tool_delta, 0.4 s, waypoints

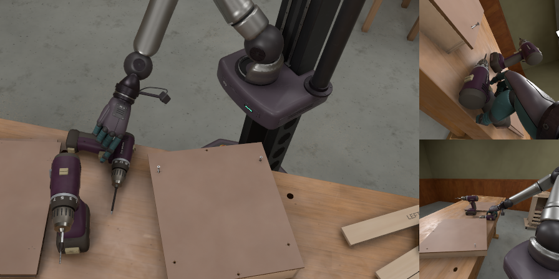R -163 1041 765, -41 89 -18, -1 -21 -98, 57, tips 15 -3 124, 15 96 125, 6 44 74, -10 40 66, -21 39 60. Camera 1071, 9 78 61, 99 -11 0

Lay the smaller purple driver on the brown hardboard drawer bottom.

R509506495500513487500t500500500i500501500m500500500r500500499l500500500
